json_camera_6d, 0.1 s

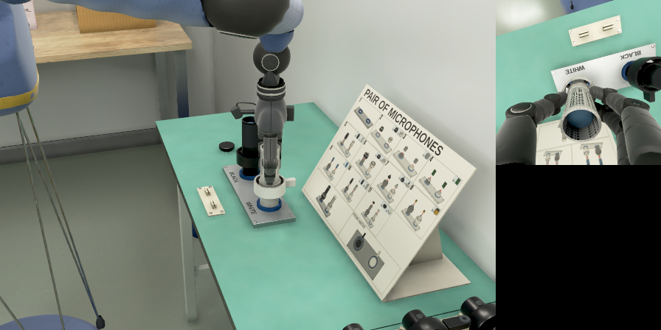R 49 9 1369, 0 87 48, 3 -48 87, 35, tips 0 -29 177, 15 28 178, -15 29 178. Base. Camera 1576, 0 -88 -48
{"arm": {"position": [0.049, 0.009, 1.369], "rotation": [-1.000, -0.013, 0.028, 0.031, -0.485, 0.874], "gripper": 0.035, "thumb": [0.000, -0.029, 0.177], "index": [0.015, 0.028, 0.178], "middle": [-0.015, 0.029, 0.178]}, "base": [0.000, 0.000, 0.000]}

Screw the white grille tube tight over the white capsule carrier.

{"arm": {"position": [0.048, 0.009, 1.369], "rotation": [-0.904, -0.212, 0.371, 0.427, -0.437, 0.792], "gripper": 0.021, "thumb": [0.000, -0.027, 0.176], "index": [0.015, 0.026, 0.178], "middle": [-0.015, 0.028, 0.178]}, "base": [0.000, 0.000, 0.000]}
